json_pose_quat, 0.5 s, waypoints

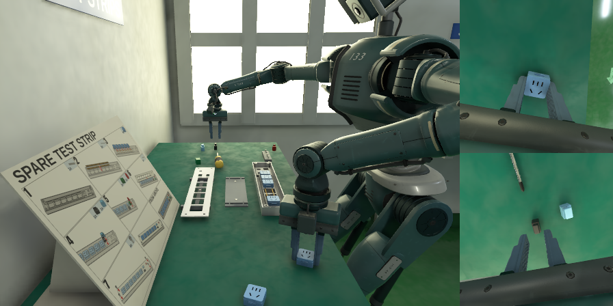R 525 -467 65, 0 0 -100, 100 4 0, 26. L 300 359 16, 0 0 -100, -92 38 0, 33. Base. Camera 453 887 402, 0 -96 -30, -100 0 0
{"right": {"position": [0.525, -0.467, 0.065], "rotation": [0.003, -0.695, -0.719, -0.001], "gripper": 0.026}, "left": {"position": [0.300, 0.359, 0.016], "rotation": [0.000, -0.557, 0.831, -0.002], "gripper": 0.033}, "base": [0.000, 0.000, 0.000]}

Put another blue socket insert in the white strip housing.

{"left": {"position": [0.303, 0.330, 0.064], "rotation": [0.001, -0.569, 0.822, -0.002], "gripper": 0.000}}
